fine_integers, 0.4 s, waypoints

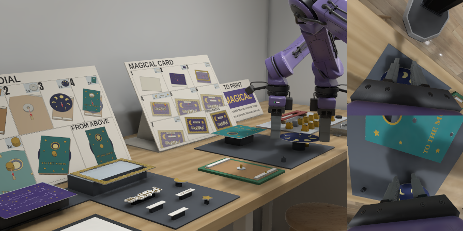R 443 -96 45, 1 0 -100, 22 -97 0, 33. L 301 -128 45, -1 0 -100, -22 97 0, 32. Camera 62 1436 411, 42 -88 -20, -90 -43 0
44328,-9600,4548,-31215,-3520,-177,3251,30121,-12820,4535,3525,-31116,39,3208

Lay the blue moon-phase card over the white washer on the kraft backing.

44314,-9895,6042,-31322,-2344,-2,3245,30353,-11956,6108,2354,-31307,-32,3193
